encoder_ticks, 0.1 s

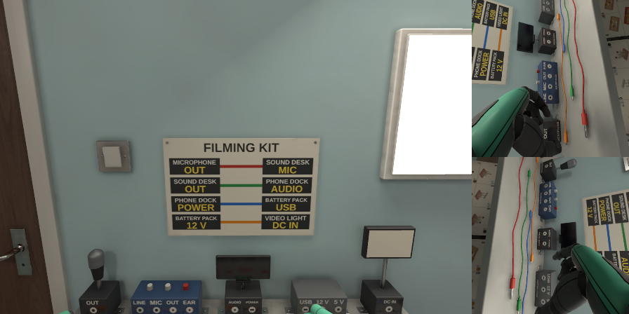R joints 49 56 -55 140 24 -77 10, 449 -135 148, 50 -37 -79, 64 77 5, 72, tips 15 -12 123, 15 105 124, 6 44 74, -10 40 66, -21 39 60. L joints -4 107 -14 131 24 -25 29, 469 323 109, 50 37 -79, -64 76 -5, 9, tips 17 -29 107, 18 -64 108, 6 -43 75, -10 -40 66, -21 -39 59. Torso joints 282. Base. Head 1 5. Camera 135 3 545, 99 2 -17, 2 -100 0
2603,2690,1427,3638,2325,1175,2165,72,15,-12,123,15,105,124,6,44,74,-10,40,66,-21,39,60,2001,3265,1885,3537,2318,1759,2383,9,17,-29,107,18,-64,108,6,-43,75,-10,-40,66,-21,-39,59,282,0,0,2048,2060,2103

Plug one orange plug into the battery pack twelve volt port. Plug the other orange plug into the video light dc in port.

2598,2704,1432,3646,2328,1184,2169,72,15,-12,123,15,106,124,6,44,74,-10,41,67,-21,39,60,2006,3266,1885,3547,2317,1749,2386,9,17,-29,107,18,-64,107,6,-43,75,-11,-40,66,-21,-39,59,282,21,30,2048,2060,2103
